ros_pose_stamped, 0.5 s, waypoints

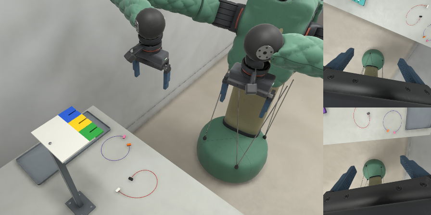R 748 -244 402, 0 0 -100, 0 -100 0, 110. L 741 74 444, 0 0 -100, 0 -100 0, 110. Camera 1325 153 983, -59 -36 -72, -53 85 2
right_pose: {position: {x: 0.7478, y: -0.2442, z: 0.4024}, orientation: {x: -1.000, y: 0.000, z: 0.001, w: 0.001}}
right_gripper: {position: 0.1100}
left_pose: {position: {x: 0.7411, y: 0.0737, z: 0.4444}, orientation: {x: -1.000, y: 0.000, z: 0.001, w: 0.001}}
left_gripper: {position: 0.1100}

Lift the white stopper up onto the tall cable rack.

right_pose: {position: {x: 0.7480, y: -0.2440, z: 0.2768}, orientation: {x: -1.000, y: 0.001, z: 0.000, w: 0.000}}
left_pose: {position: {x: 0.7408, y: 0.0738, z: 0.3188}, orientation: {x: -1.000, y: 0.000, z: 0.001, w: 0.001}}
